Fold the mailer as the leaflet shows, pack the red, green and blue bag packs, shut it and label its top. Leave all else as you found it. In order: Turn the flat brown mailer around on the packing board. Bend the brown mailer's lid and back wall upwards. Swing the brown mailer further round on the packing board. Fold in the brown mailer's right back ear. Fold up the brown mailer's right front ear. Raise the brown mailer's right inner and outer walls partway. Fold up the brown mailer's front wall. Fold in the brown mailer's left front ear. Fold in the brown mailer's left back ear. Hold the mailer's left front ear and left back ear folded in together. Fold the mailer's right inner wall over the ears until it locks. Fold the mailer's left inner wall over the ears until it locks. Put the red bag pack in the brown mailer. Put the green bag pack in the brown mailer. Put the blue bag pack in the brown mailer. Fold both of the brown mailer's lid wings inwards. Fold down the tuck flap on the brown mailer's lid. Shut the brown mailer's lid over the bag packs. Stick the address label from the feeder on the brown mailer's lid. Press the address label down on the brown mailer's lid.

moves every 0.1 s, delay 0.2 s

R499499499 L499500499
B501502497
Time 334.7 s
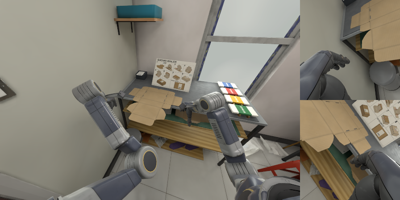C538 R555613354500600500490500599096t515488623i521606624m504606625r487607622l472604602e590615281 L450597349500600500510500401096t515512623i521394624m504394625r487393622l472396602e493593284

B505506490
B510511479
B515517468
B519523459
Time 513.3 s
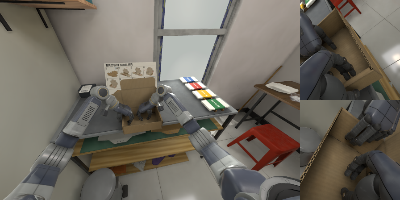C538 R493626363500600501400500498024t516529623i524567624m506568625r490541565l478539559e559602308 L463620350485599497403485482025t515474625i524433625m507434625r490460566l478461560e412598290

hold
L500501500500500501500t500495500
L500503500499500507500t500494500m500500499
L500504500498500512500t500497500
L499503500498500509500t501489497i500507499m499508498r500500499l501500499
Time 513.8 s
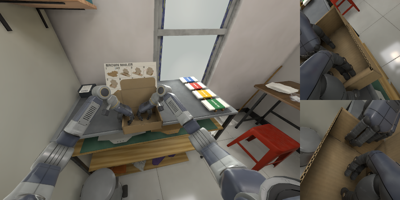C538 R493626363500600501400500498024t516529623i524567624m506568625r490541565l478539559e559602308 L463620350483598496403483481024t515472625i523433625m507433626r490460566l478461560e412597291

L497503500t502478492i499513497m499514496r500500497l501500497
L495502499500500500500t504468486i498517494m499519493
L494502499500500499500r500500497l501500497
Lt503471488i498515495r500500497l501499497
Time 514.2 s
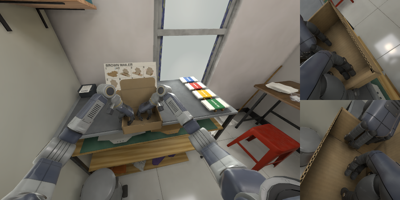C538 R493626363500600501400500498025t516529623i524568624m506569625r490541565l478539559e559602308 L462621350474596495405473482021t515470624i524434625m506433625r490460564l479461558e413596293

L498500500r500499497
L498500500m499512495l500500498
Lt503473488i499509497m500509496r500499498l500500498
Li499508497r500499498l500500498
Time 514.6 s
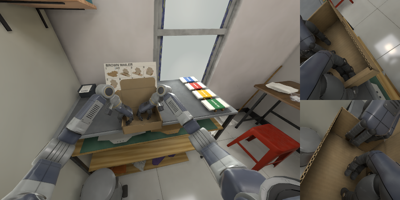C538 R493626363500600501400500498025t516529623i524568624m506568625r490541565l478539559e559602308 L461621350474596495405473482010t515465623i523441623m506440623r490457561l479460555e413595292

Lr500499498l500499498
L500501500499499502500t503475489
L501504500498499509500m499508497l500499499
L502505501498499510500t503474489i499511497m499511497l500499499
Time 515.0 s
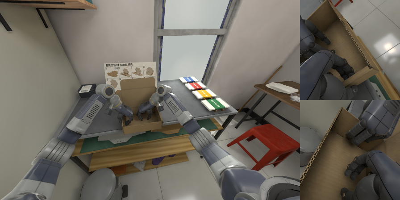C538 R493626363500600501400500498025t516528623i524567624m506568625r490541565l478539559e559602308 L461621350472596494406471482006t515463622i523442623m507441623r490455559l479460552e413595293

Lr500501499
L500503500501500497500l500499499
L498500499502500489500t503473488m499510496r500501499e491509490
L498499500502500489500r500501498
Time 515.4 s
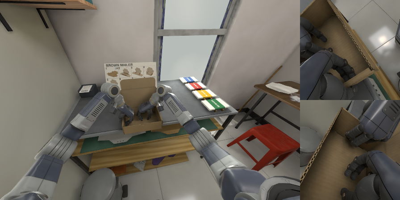C538 R493626363500600501400500498025t516528623i524567624m506568625r490541565l478539559e559602309 L461621350464593493408464482006t515464623i524443624m506442623r490455558l478459551e414593295

L500500500501500494500
hold
hold
L501501500500500496500
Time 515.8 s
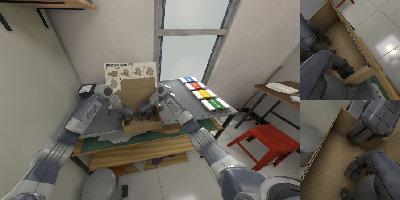C538 R493626363500600501400500498025t516528623i524567624m506568625r490541565l478539559e559602308 L461621350476597495405476482005t515462623i524443624m506442624r490456556l478458550e412596292

L500501500501500492500
L499502500502500490500
L498504500502499488500i498509496
L498507500502499489500i498508496m500507496
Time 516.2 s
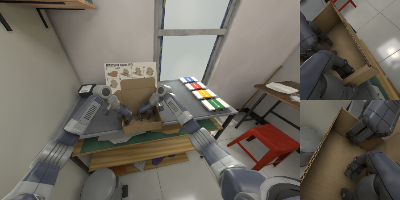C538 R493626363500600501400500498025t516528623i524567624m506568625r490541565l478539559e559602308 L461621350482598497403482482004t515463623i524444624m506444623r490456556l478458550e411598290

L497511500501499491500t502471487i498506497m500505497
L497514500t502471487m500504498
L497517499t503470487i499506498m499506497
L497519500
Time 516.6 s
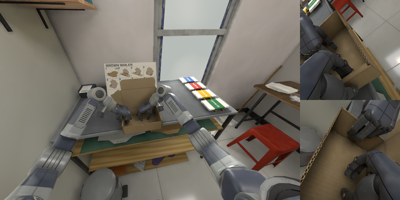C538 R493626363500600501400500498025t516528623i524568625m506569625r490541565l478539559e559602309 L461621351494600501402494483004t516466624i522446623m506446622r490455557l478458551e410602287

L497520500
L497520499
Li499505497
hold
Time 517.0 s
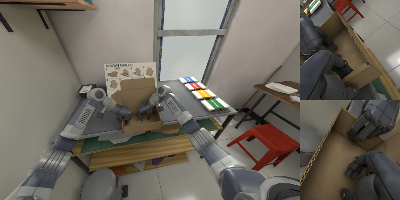C538 R493626364500600501400500498026t516528623i523568625m506569625r490541565l478539559e559602309 L461621351494600502402494483004t516466624i522447623m505447622r490456556l478458550e410602288

hold
R504505499499499498500t499496501 L495509499498498491500
R506500499499498498500t499495501i500502501m501502500r500500501 L494500499499498486500i499505498
R505499499t500495501i500502501 L494499499499497488500t503470486
Ri500501500m500502500 Lm500506496
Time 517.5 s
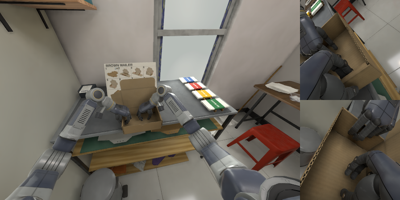C538 R494626363500600500400500497030t515525624i524571625m506570625r490541565l478539559e559602308 L461620350501600501401501483004t516466624i522446622m505447622r490456556l478458550e410603285

Rt500498500 Lt502472487i499508497
hold
hold
L499501498499499498500i498508496 B501495502
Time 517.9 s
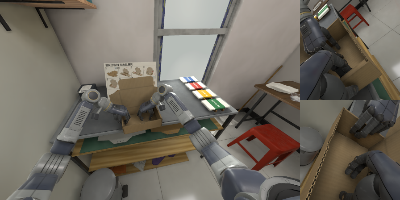C538 R495625362501600500400501497035t515522624i524572625m506572625r490541566l478539559e560602308 L461620350505600501402505482004t516465624i523445623m505446622r490456556l478458550e410604283

B504487504
B508477508
Li499509496 B511467511
Lt501471488i499514495m500510496 B513459513
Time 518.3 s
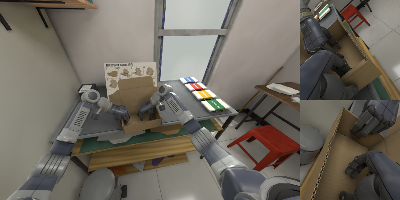C538 R495625362502600500400502496035t515522624i524572625m506572625r490541566l478539559e561602308 L461620350506600501402506482004t517464623i522444623m505446622r490456555l478458550e411605284

L503501500 B515452515
B517447518
B519442520
R500500499 B520439520
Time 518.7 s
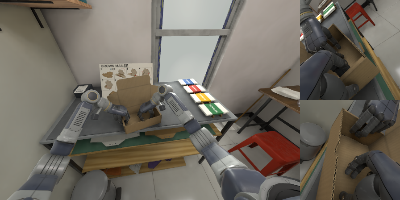C538 R495626362502600500400502496035t515522624i524572625m506572625r490541566l478539559e560602308 L461620349507600501402507481003t518464624i523444624m504447623r490456555l478458550e410605283

B521436521
B521435522
B521436522
Lt499471486 B520439521
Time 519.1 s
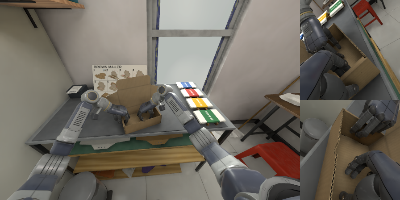C538 R495626362502600500400502496035t515522624i524572625m506572625r490541566l478539559e560602308 L461620349507600501402507481003t518464624i523444624m504447623r490456555l478458550e410605283

B519443519
B517447518
B515453516
B512460513
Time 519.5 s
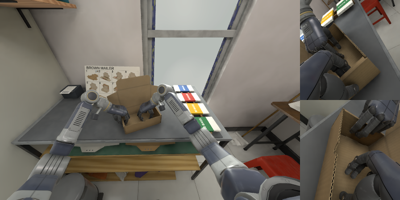C538 R494626362501600500400501496035t515522624i524572625m506572625r490541566l478539559e559602308 L460620349506600501402506481003t517464624i523444624m504447623r490456555l478458550e409605283

Li497514493 B510469510
B507478508
B504487505
hold
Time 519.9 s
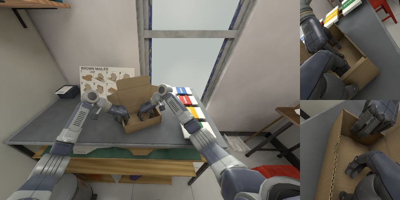C538 R494626362501600500400501496035t515522624i524572625m506572625r490541566l478539559e559602307 L460620349506600501402506481003t517464624i522445624m504447623r490456555l478458550e409605282

hold
Rt500498500i500502500m500502500 L499500499t498474489i499513494m501508495 B500500500
Ri500503500 Lt499488496i500506498m501504498
Rm500502500 Lt500501500i499500500m499500500
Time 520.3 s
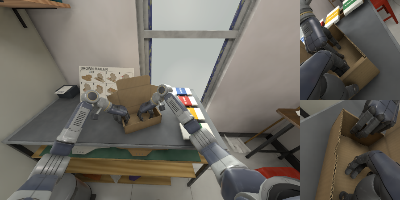C538 R495626362502600500400502496036t515521624i524572625m506572625r490541566l478539559e560602308 L461620349507600501402507481003t517464624i522444624m505447623r490456555l478458550e410605283

Ri500502500 Lt500502500i499498500m499499500
L500500499t500502500i499497500m499497500
Lt500503499i500496500m500496500
Lt499510500i501489501m500488501r500501502l500501501
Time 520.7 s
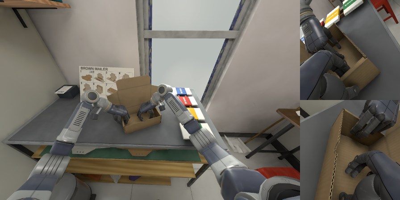C538 R495626362502600500400502496039t515520624i524574625m506574625r490541566l478539559e560602308 L461620349507600501402507481009t517467624i521442624m504445623r490456556l478458550e410605283

Lt498510500m501488502r500502506l501502505
Lt498507500i502493501m501490502r500502505l500501504
Lt499502500m501495501r500502509l500500505
Ri500499500 Li501499500l501501504
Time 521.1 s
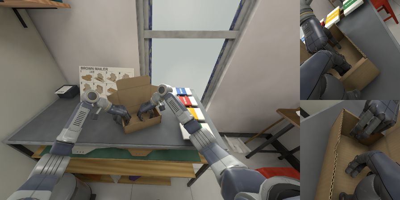C538 R495626362502600500400502496039t515520624i524575625m506574625r490541566l478539559e560602308 L461620349507600501402507481029t516477624i523432625m505433625r490458559l478460554e410605283

Lm501499500r500500507l501501504
R500499499 Li500499500r500500507
R501492498 Lr500500507l500500502
R502481497 Lr500500508
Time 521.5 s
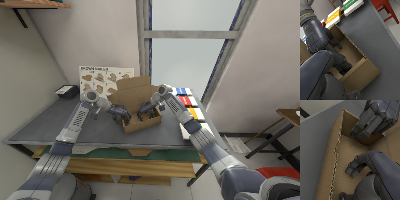C538 R495626362502600500400502496039t515520624i524574625m506574625r490541566l478539559e560602308 L461619350507600502402507481031t515477624i523431625m506430625r490460563l479461558e410605283

R503467495 L502496498r499499508
R504456492 L502485498
R504449491500501500500 L501468496499499500500r500499504
R505448490500503500500 L498454493499497499500r500500497
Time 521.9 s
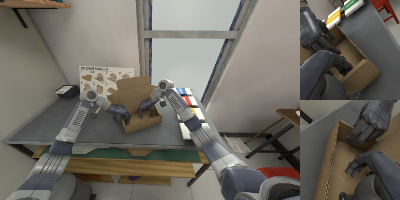C538 R496613360502600500400502496039t515520624i524574625m506574625r490541566l478539559e560598310 L461616349507600501402507481031t515477624i523430625m506430625r490460571l478461560e409603284

R506456490500509501500 L491463490499493496500r500500495
R508466493500515501500 L483482489498487493500r500500495
R515479500500517501500e513496500 L478496489497483492500
R525491506500518501500 L477501489497483491500
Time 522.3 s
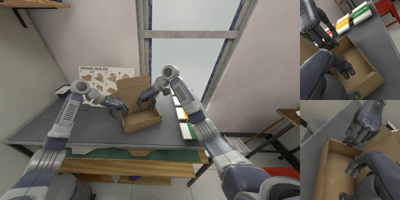C538 R498594357501600500400501510039t515520624i524574625m506574625r490541566l478539559e561592313 L457602346512599500405512470031t515477624i523430625m506430625r490460567l478461560e406601283

R535503512500516501500 L477503489497483491500e493518474
R542512517500512502500 L478503489497483492500e494517474
R544518520501510502500 L478503489497483492500
R543521522501510501500 L478503489497483491500
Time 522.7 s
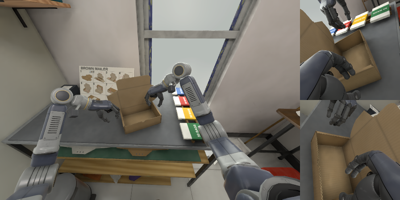C538 R512594362498600501405498532039t515520624i524574625m506574625r490541566l478539559e571594310 L447603341525597501419522446031t515477624i523430625m506430625r490460566l478461560e403609272

R538518524500512500500 L478503488497484491500
R532514526500515499500 L477503488497484492500
R523509526500517498500 L477503488497483492500
R513504524499518498500 L478503488497483492500
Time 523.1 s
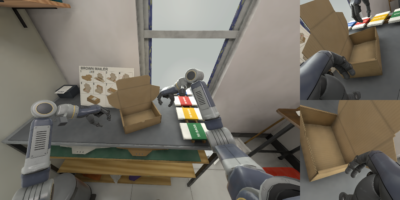C538 R529601372498600501413498549039t515520624i524574625m506574625r490541566l478539559e576598306 L437604337537593504439528426031t515477624i523430625m506430625r490460566l478461560e404617261

R506500519499516498500 L478503488497483491500
R501498513500512499500 L478503488497483491500
R499498507501507499500 L481502490498486493500
R500499502 L486501492499490495500
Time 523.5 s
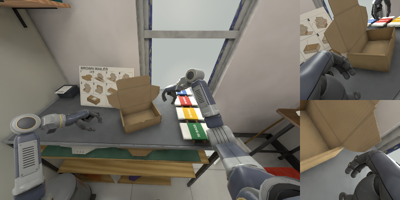C538 R533602381500600500427500568039t515520624i524574625m506574625r490541566l478539559e576595307 L428605332548587512464531412031t515477624i523430625m506430625r490460566l478461560e409623252

R501499500500500500500 L492501495499494497500
hold
hold
hold
